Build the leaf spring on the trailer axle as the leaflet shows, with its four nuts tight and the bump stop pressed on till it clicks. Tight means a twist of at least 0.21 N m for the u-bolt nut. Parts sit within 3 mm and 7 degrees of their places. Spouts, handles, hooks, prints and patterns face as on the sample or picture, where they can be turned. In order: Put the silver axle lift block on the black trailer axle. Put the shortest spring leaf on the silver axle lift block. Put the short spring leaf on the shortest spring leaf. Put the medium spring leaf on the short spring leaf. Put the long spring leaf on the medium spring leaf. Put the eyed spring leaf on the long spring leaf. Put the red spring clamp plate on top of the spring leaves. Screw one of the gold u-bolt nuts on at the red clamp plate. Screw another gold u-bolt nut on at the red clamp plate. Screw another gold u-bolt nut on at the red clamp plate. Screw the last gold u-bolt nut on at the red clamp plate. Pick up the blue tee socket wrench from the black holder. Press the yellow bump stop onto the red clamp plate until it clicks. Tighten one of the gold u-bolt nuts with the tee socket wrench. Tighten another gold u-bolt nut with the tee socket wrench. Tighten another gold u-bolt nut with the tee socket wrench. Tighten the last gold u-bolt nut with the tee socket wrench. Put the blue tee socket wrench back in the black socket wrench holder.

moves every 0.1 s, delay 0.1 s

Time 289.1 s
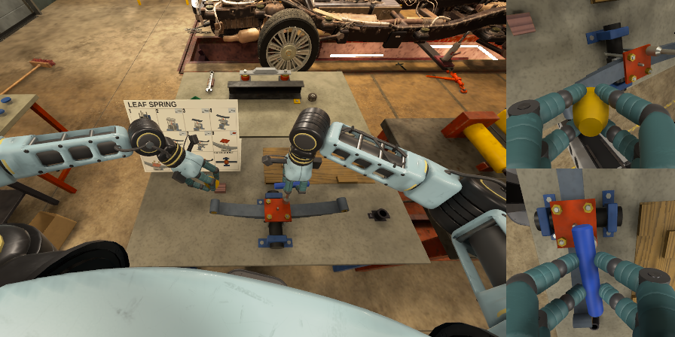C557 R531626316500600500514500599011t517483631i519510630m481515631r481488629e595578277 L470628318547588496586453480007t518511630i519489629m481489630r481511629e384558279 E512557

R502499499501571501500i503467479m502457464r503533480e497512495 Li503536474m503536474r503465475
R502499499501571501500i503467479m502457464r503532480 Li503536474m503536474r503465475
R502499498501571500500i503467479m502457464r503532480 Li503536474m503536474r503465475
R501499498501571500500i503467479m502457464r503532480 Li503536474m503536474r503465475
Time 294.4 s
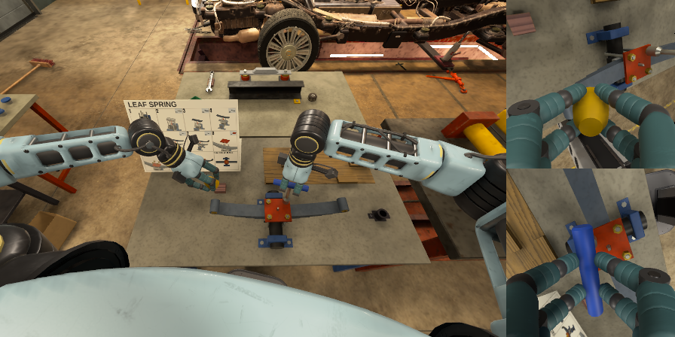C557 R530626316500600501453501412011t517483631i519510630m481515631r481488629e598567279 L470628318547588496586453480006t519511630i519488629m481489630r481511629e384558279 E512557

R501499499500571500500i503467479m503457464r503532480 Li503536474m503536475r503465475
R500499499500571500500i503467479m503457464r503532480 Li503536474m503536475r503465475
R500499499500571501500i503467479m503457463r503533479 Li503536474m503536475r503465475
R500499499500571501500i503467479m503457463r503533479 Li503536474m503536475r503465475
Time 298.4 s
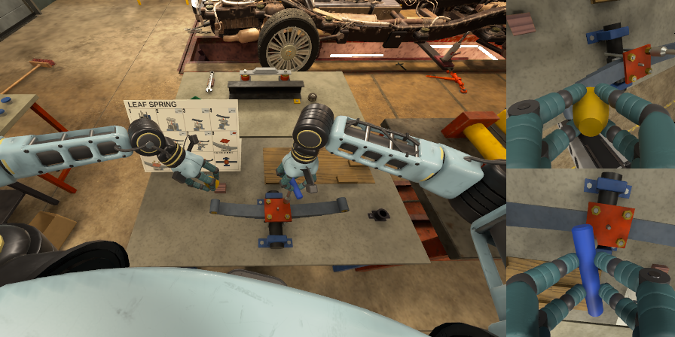C557 R531623316500600500403500474011t517483631i519510630m481515631r481488629e598569279 L470628318547588496586453480006t519511630i519488629m481489630r481511629e384558279 E512557

R501499498500430500500i503467479m503457463r503533479 Li503536474m503536474r503465474
R501499498500429499500i503467479m503457463r503533479 Li503536474m503536475r503465475
R501499499500429500500i503467479m503457463r503533479e501490502 Li503536474m503536475r503465475
R500499499500429500500i503467479m503457463r503533479 Li503536474m503536474r503465474
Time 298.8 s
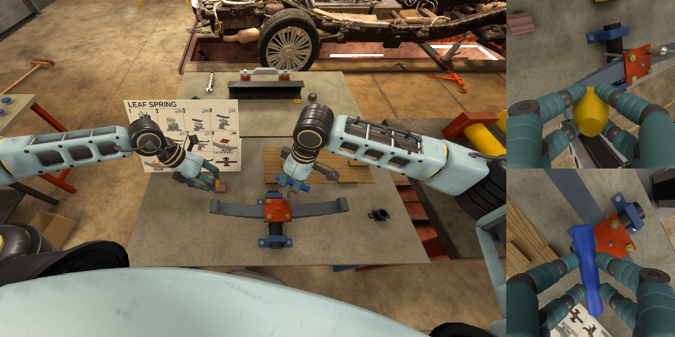C557 R531623316500600500453500412011t517483631i519510630m481515631r481488629e599566279 L470628318547588496586453480006t519511630i519488629m481489630r481511629e384558279 E512557

R500498499500430500500i503467479m503457463r503533479 Li503536474m503536474r503465474
R501498498500432500500i503467479m503457463r503533479 Li503536474m503536474r503465474
R501498498500450500500i503467479m503457463r503533479 Li503536474m503536475r503465475
R501499498i503467479m503457463r503533479 Li503536474m503536475r503465475
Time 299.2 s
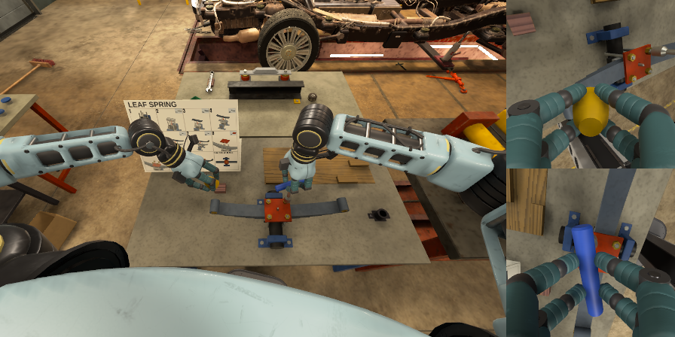C557 R531623316500600500532500405011t517483631i519510630m481515631r481488629e599564280 L470628318547588496586453480006t519511630i519488629m481489630r481511629e384558279 E512557

Ri503467479m503457463r503533479 Li503536474m503536474r503465474
R501499498501497500500i503467479m503457463r503533479 Li503536474m504536474r503465474
Ri503467479m503457463r503533479 Li503536474m504536474r503465474
Ri503467479m503457463r503533479 Li503536474m504536474r503465474
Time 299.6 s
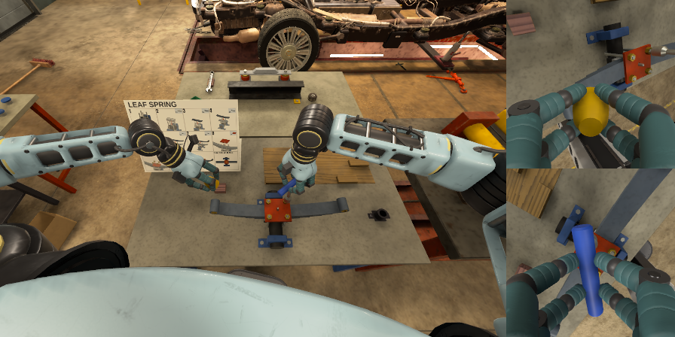C557 R531623316500600500554500416011t517483631i519510630m481515631r481488629e599563280 L470628318547588496586453480006t519511630i519488629m481489630r481511629e384558279 E512557

Ri503467479m503457463r503533479 Li503536474m504536474r503465474
R500500499500501500500i503467479m503457463r503533479 Li503536474m504536474r503465474
R498502499500503500500i503467479m503457463r503533479 Li504536474m504536474r504465474
R497503498500505500500i503467479m503457463r503533479 Li504536474m504536474r504465474
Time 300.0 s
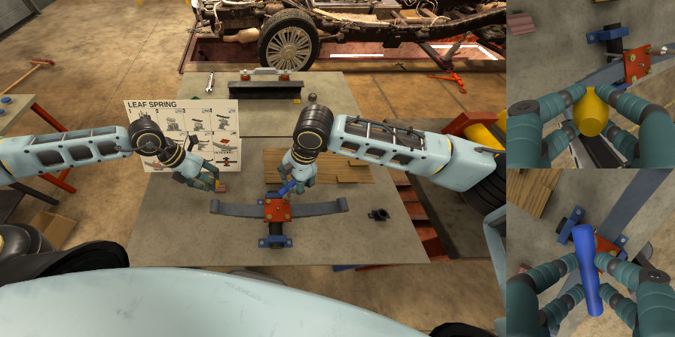C557 R531623316500600501554500416011t517483631i519510630m481515631r481488629e599563280 L470628318547588496586453480006t519511630i519488629m481489630r481511629e384558279 E512557

Ri503467479m503457463r503533479 Li504536474m504536474r504465474
R499502498i503467478m503457463r503533479 Li504536474m504536474r504465474
R500504498i503467478m503457463r503533479 Li504536474m504536474r504465474
R501506499500511500500i503467479m503457463r503533479 Li504536474m504536474r504465474
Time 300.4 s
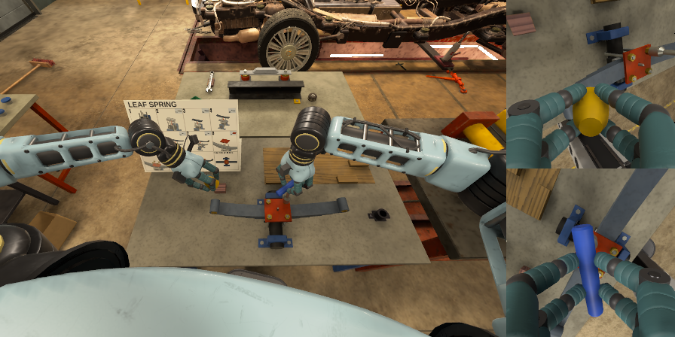C557 R530624316500600500550500414011t517483631i519510630m481515631r481488629e598564280 L471628318547588496586453480006t519511630i519488629m481489630r481511629e384558279 E512557

R501505498500534501500i503467479m503457463r503533479 Li504536474m504536474r504465474
R501502498500556501500i503467479m503457464r503533480e500505499 Li504536474m504536474r504465474
R501500498500569500500i503467479m503457463r503533479 Li504536474m504536474r504465474
R501499498500574500500i503467479m503457463r503533479 Li504536474m504536474r504465474
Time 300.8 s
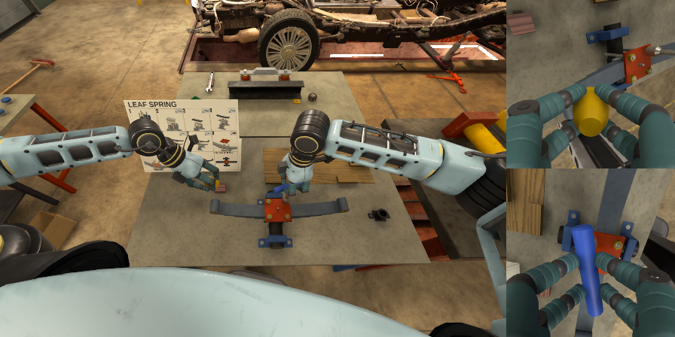C557 R530626316500600500511500401011t517483631i519510630m481515631r481488629e598566280 L470628318547588496586453480006t519511630i519488629m481489630r481511629e384558279 E512557

R501499498500576500500i503467479m503457463r503533479 Li504536474m504536474r504465474
R501499498501576500500i504467479m503457464r503532480 Li504536474m504536474r504465474
R502499499500576500500i504467479m503457464r503532480 Lt497477487i504536474m504536474r504465474
R501499499500576501500i504467479m503457464r504532480e498508498 Li504536474m504536474r504465474
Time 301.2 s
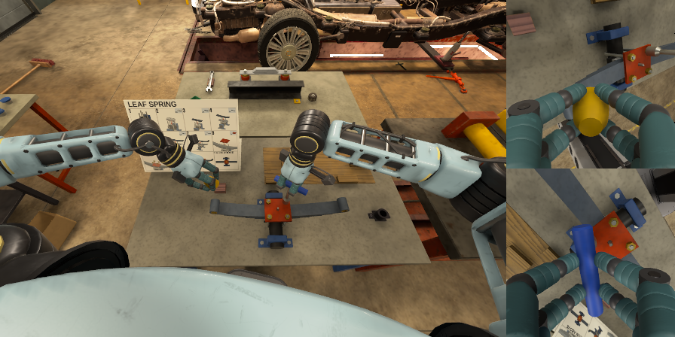C557 R530626315500600501431501428011t517483631i519510630m481515631r481488629e598568279 L470628318547588496586453480006t519511630i519488629m481489630r481511629e384558278 E512557

R501499499500577501500i504467479m503457463r504532480 Li504536474m504536474r504465474
R500499499500575500500i504467479m503457463r503532480 Lt498477487i504536474m504536474r504465474
R500499499500572500500i504467479m503457464r504532480 Li504536474m504536474r504465474
R500499499500564500500i504467479m503457464r504532480 Li504536474m504536474r504465474
